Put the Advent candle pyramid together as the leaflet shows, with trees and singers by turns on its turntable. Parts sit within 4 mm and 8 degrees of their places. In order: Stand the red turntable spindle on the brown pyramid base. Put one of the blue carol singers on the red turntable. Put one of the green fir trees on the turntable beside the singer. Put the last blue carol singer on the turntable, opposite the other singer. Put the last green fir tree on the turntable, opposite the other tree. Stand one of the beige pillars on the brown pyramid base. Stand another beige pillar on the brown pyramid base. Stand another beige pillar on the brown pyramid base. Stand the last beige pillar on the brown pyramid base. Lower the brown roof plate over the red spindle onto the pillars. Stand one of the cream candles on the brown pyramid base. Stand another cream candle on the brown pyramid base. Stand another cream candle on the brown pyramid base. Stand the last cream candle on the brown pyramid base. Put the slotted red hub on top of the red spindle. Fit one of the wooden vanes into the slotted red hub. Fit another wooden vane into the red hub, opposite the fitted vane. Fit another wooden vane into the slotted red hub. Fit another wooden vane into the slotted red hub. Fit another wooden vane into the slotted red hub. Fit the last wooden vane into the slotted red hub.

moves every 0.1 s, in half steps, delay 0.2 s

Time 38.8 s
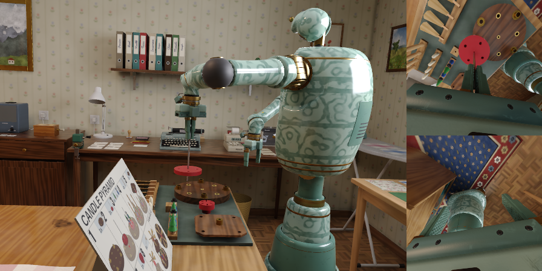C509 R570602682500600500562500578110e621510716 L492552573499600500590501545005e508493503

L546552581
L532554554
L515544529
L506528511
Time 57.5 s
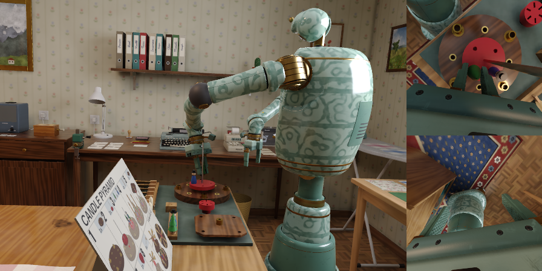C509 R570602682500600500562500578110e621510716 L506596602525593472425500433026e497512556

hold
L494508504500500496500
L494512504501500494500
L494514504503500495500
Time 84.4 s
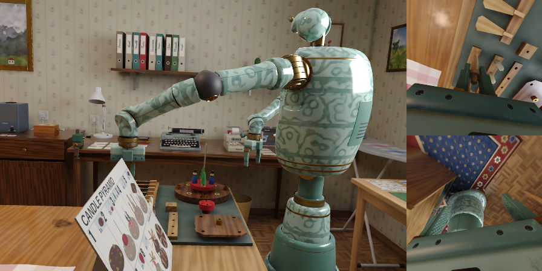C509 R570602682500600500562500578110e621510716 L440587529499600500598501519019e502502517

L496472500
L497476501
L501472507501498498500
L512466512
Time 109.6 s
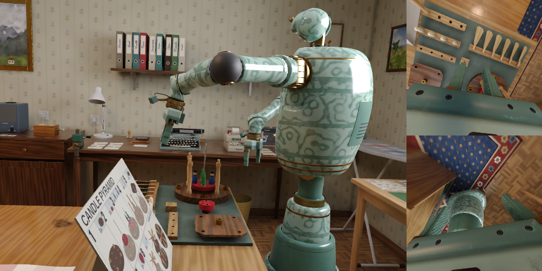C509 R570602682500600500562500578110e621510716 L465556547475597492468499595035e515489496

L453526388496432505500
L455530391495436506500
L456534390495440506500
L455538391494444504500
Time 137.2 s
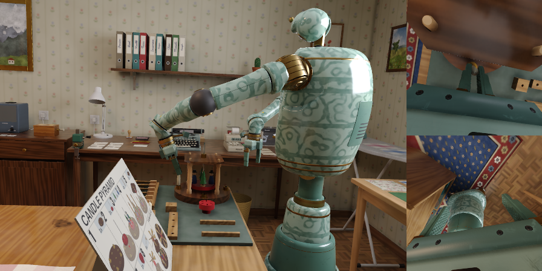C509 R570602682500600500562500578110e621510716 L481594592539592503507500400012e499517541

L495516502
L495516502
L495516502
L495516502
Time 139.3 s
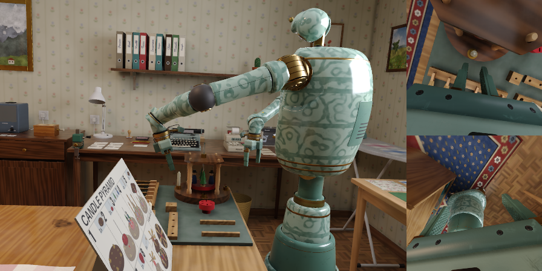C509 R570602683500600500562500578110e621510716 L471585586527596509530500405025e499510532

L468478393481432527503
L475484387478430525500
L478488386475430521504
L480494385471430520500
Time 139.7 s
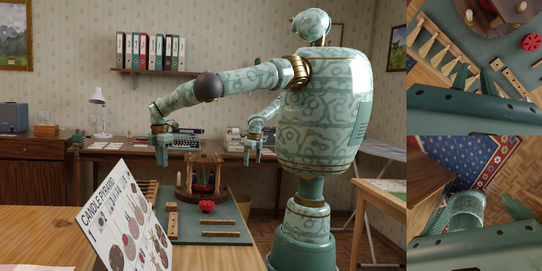C509 R570602682500600500562500578110e621510716 L464579563504600503572500430028e504501513

L484502382468430516503
L488520378466430511500
L491536381466432506500
L496552395470438504500
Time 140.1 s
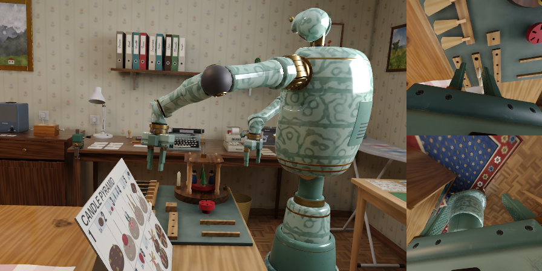C509 R570602682500600500562500578110e621510716 L461579538495598481597500476034e508498504

L500564410473446501500
L499560440481462498500
L498550471487478499500
L499530493494490499500
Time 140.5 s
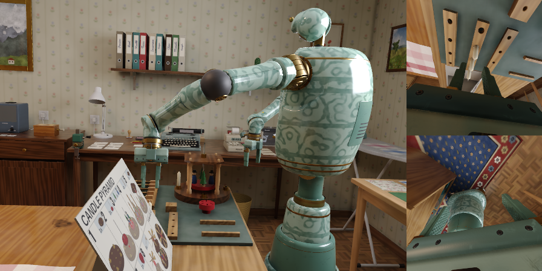C509 R570602682500600500562500578110e621510716 L461591518506593463599500515034e507503508

hold
hold
hold
L496526500498500499497
L496550500498500499490
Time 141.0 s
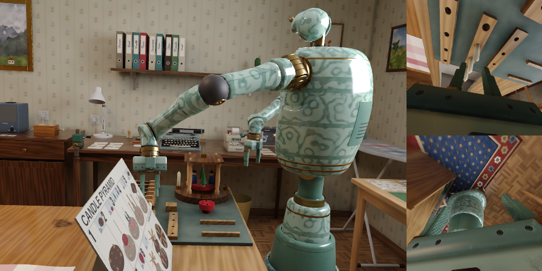C509 R570602682500600500562500578110e621510716 L462594517508592461598500520034e506505510

L496556500
L496548500e503504499
L496530500
L495512502502500501476
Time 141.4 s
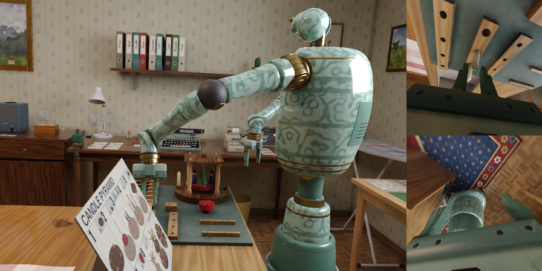C509 R570602682500600500562500578110e621510716 L462603517509591460598500520024e505510515

hold
hold
hold
L496502500
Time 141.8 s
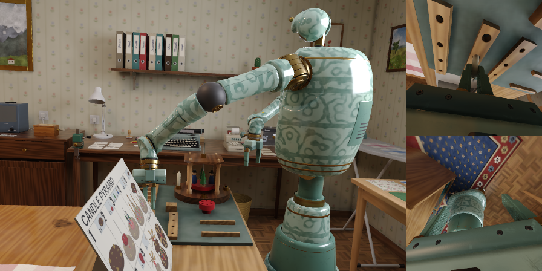C509 R570602682500600500562500578110e621510716 L462605517508592461598500520012e505510516

L496490500
L496476500
L495470502
L496470505
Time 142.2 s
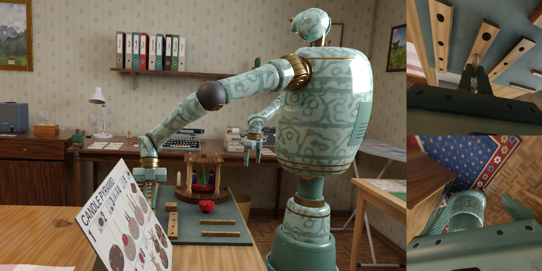C509 R570602682500600500562500578110e621510716 L462602517508592461598500520012e505509514

L492470516498500499500
L489470534
L486462564
L485456585500498500500
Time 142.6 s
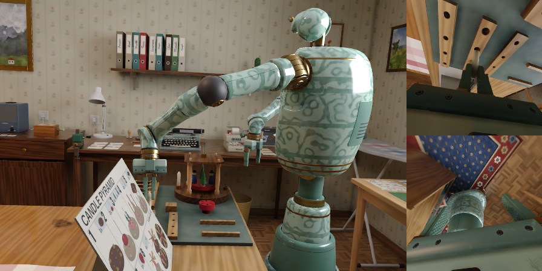C509 R570602682500600500562500578110e621510716 L461594521508592460598500520012e505506513

L486456602500496500500
L487460609498496499500
L492468613499496497500
L496474615501496498500
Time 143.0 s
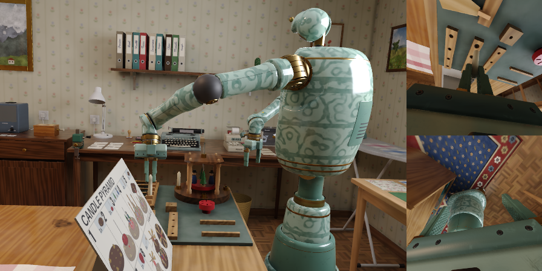C509 R570602682500600500562500578110e621510716 L459584541509592461598500522012e500505522

L501478617500496500500
L505484617500496500500
L511490620500496500500e487488558
L515494621500496500500
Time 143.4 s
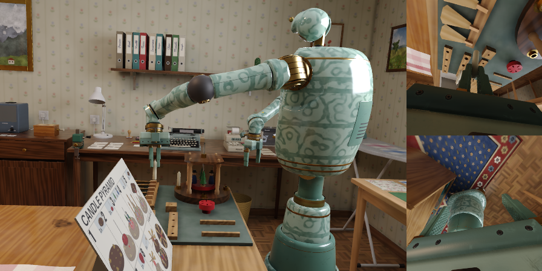C509 R570602682500600500562500578110e621510716 L460578565510592461597499525012e496506537

L518498618500496500500
L524502619500496500500
L532508616500496500500
L538512612500496500500
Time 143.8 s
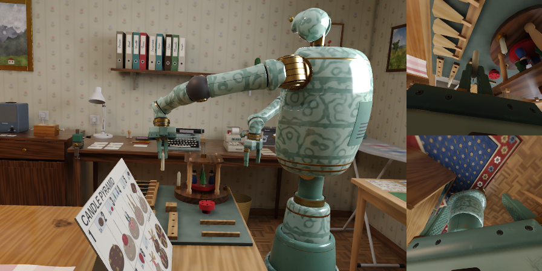C509 R570602682500600500562500578110e621510716 L465577587512591461596499527012e495506552

L549518604
L561526592502496501500
L577536573
L588542554500496500500
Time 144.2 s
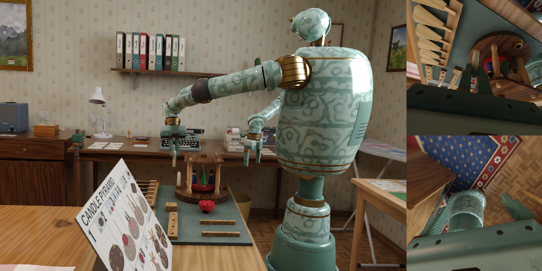C509 R570602683500600500562500578110e621510716 L476579610513591461595499530012e499508571

L590546529
L586546513
L565540502
L541530497
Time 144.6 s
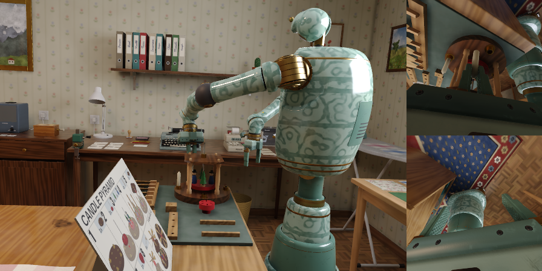C509 R570602682500600500562500578110e621510716 L498588619513591462595500532012e502513576

L516518499
hold
L496504505
hold
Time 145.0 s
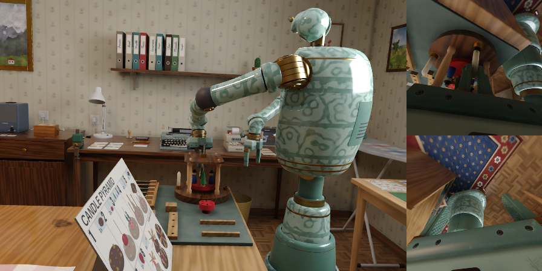C509 R570602682500600500562500578110e621510716 L504591618513591462595500532012e503515575

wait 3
L496506505
hold
L496504505
hold
L496504505
L496506505
L497510503
L497514503499500502500
L497514503
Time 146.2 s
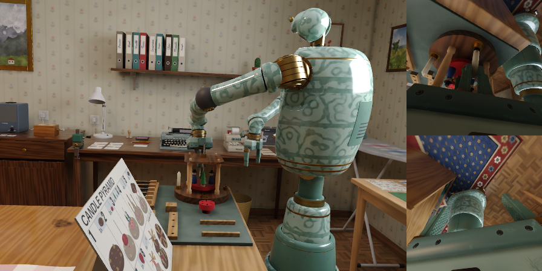C509 R570602682500600500562500578110e621510716 L504592618513591462595500532012e503515575

L497512505
L496514505
L496516505
L497516503
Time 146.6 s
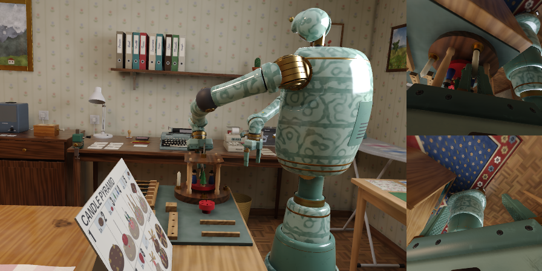C509 R570602682500600500562500578110e621510716 L504594618513591462595500532012e503517576

L494516504
L494516504
L496516505
L496516505
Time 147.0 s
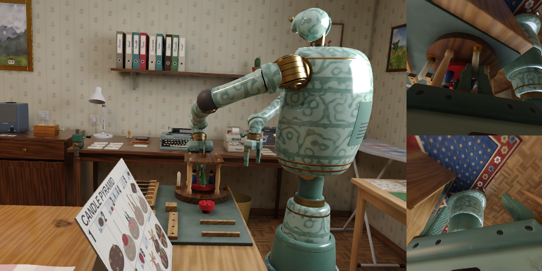C509 R570602682500600500562500578110e621510716 L504596618513591461595500532012e504518576

L494514504
hold
hold
hold
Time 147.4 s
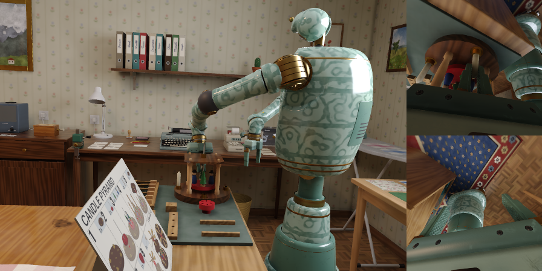C509 R570602682500600500562500578110e621510716 L504598618513591461595500532012e505519577

L494506504500500500513
L494504504
hold
hold
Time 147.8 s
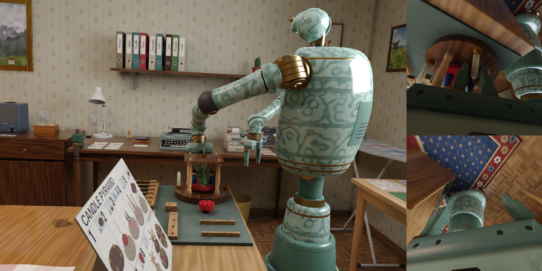C509 R570602682500600500562500578110e621510716 L504598618513591461595500532025e505519576

L496502505
L493490515
L487472527
L482454534502496501500
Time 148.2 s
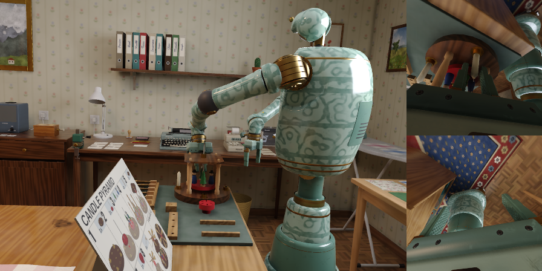C509 R570602682500600500562500578110e621510716 L503596618513591462595500532025e505518577

L478440534504490502500
L471434520507482503500
L466430502511474505500
L463434474513468506500
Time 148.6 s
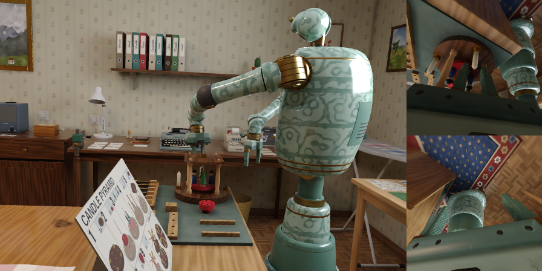C509 R570602683500600500562500578110e621510716 L500583624514593466592500539025e502511578

L459442450516462509500
L456454424518454513500
L455468407519448516500
L453486397518442517500
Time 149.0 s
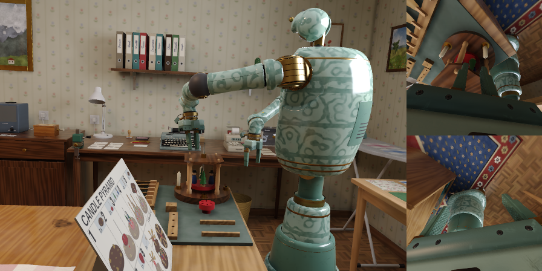C509 R570602683500600500562500578110e621510716 L492570614514597481577501563025e495501557

L450502393517440521500
L454522395513440524500
L458534395511440525503
L463540390508440526500
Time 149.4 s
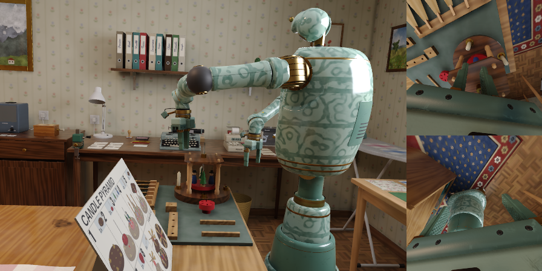C509 R570602682500600500562500578110e621510716 L482569591503600498543500590025e497498527

L464542387504442528500
L465540385502444529500
L466538383500444529504
L469534382497448525500
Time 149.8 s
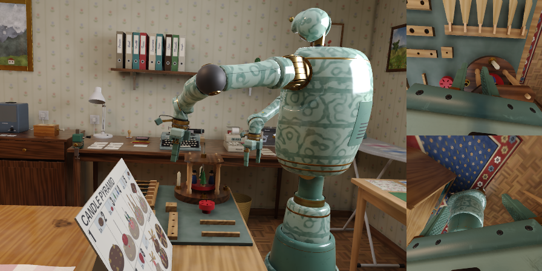C509 R570602682500600500562500578110e621510716 L475576570485599500506500600028e504497511

L471534381494452522500
L472534379493456521500
L474532380492464518500
L476532381495478511500
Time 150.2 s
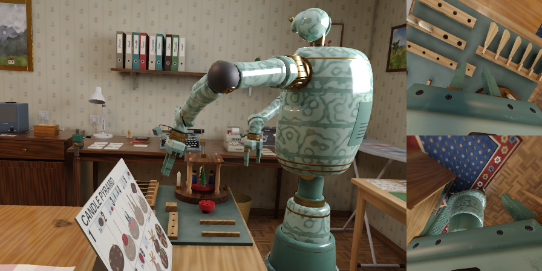C509 R570602682500600500562500578110e621510716 L468584541468594488464500593032e514495497

L477534383
L480532391
L480528405
L484524429
